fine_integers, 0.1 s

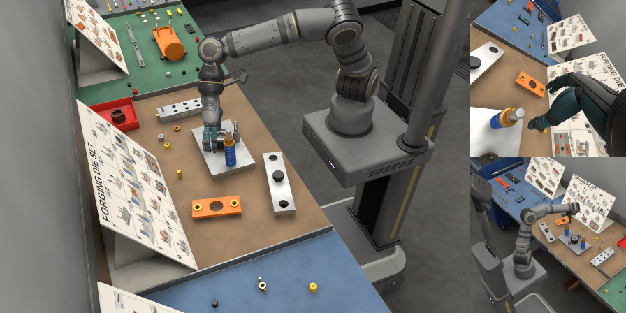R 518 77 152, 0 -1 -100, 49 87 -1, 68, tips 12 -1 104, 20 80 106, 6 80 106. Base. Camera 691 847 825, -20 -70 -69, -94 33 -5
51756,7678,15200,-7927,-30397,133,6817,1244,-110,10449,1953,7970,10559,568,7964,10550,0,0,0

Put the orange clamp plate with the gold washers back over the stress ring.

54523,15240,13864,-4838,-31018,-43,6804,1229,-110,10445,1947,7965,10562,571,7956,10556,1,9,0
